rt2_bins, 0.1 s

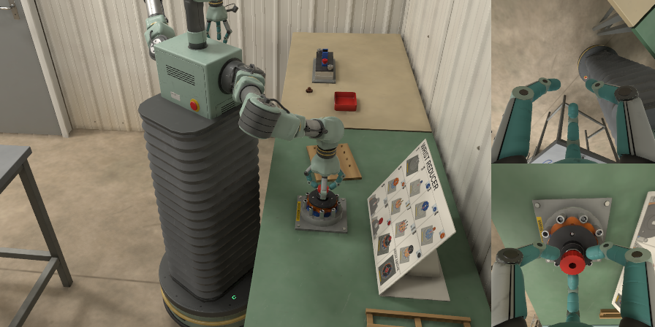R 39 -540 965, 0 0 -100, 6 -100 0, 44, tips 0 -30 132, 26 15 133, -26 15 132. L 354 250 1196, 0 0 -100, 23 -97 0, 45, tips 0 31 147, 27 -15 147, -27 -15 147. Base. Camera -998 -1204 1965, 58 57 -59, 68 -73 -4

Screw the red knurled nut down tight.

0 128 128 128 128 129 163 180 128 130 128 127 127 128 129 127 128 128 128 128 128 128 128 174 128 128 128 128 128 128 128 128 128 128 128 128
